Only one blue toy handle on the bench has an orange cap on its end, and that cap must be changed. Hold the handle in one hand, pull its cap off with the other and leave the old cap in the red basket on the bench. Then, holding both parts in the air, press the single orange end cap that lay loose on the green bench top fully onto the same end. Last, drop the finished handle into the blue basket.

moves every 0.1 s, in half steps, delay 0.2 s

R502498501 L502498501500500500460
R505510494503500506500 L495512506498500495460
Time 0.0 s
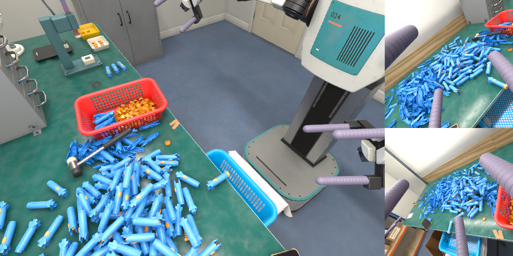C549 R483564432451507413413488548116e567586566 L561585312400507502504525597116e723585304

R510526480509500514500 L481532515495500484460
R512538472512500520500 L469546520494500477460
R513544471516500522500 L464554522493500474468e442416468
R516544470516500522500 L466554523494500472500e431428473
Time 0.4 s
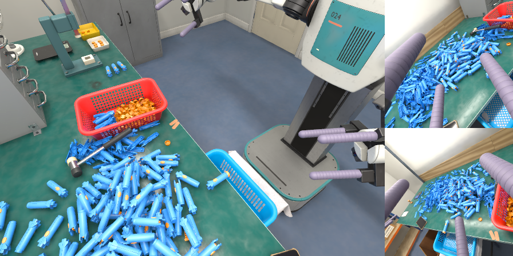C549 R485568429450507414415479548116e566585566 L558590314401515502506526596078e720581302

R517540468513500523500 L467554524494502472500e431440476
R515538472513500523500 L470550523493502474500e430452479
R515538472514500521500 L470550523492500476500e426462482
R515540472514500521500 L470548523492500476500e422468484
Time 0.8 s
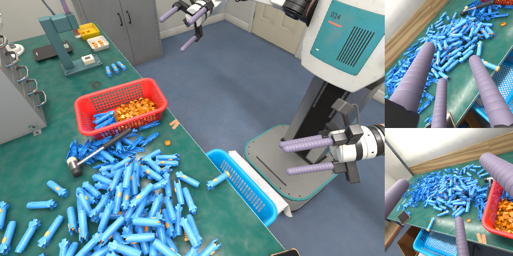C549 R487578422449508415420460544116e563585564 L550602318406535502512529595060e706565296

R514540473516500522500 L470548523493500474500e421474486
R515540472516500522500 L471550521495500475500e420480490
R515540472514500521500 L471548521494502477500e420482494
R513538471514500521500 L471548521492502476500e419490496
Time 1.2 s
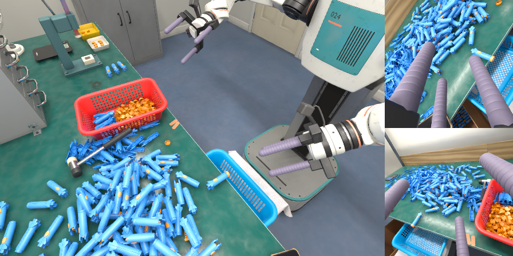C549 R490588415447510416429441538116e557583561 L542615324416554499519531593060e686557292

R513538471514500521500 L471548521493500474500e416500497
R516542470515500523500 L470550523494500472500e411498501
R517544468517500524500 L468554522494500472500e401482512
R519546467517498524500e447448450 L467558525492500471500e394474522
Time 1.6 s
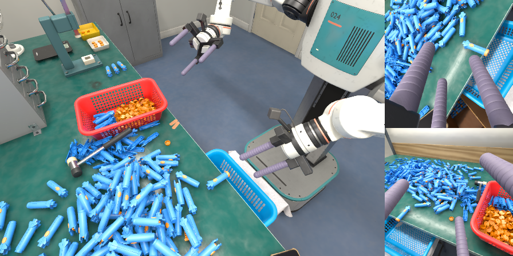C549 R493598408445510417440427531116e549576556 L535626328428570497526531591060e667556292

R524548463517498527500e440442437 L464560526492502469500
R531552462520500531460e436450424 L462562525491502466500
R539556459520500531460 L462560525492500469500
R544556458520500531460 L470554523493500474500
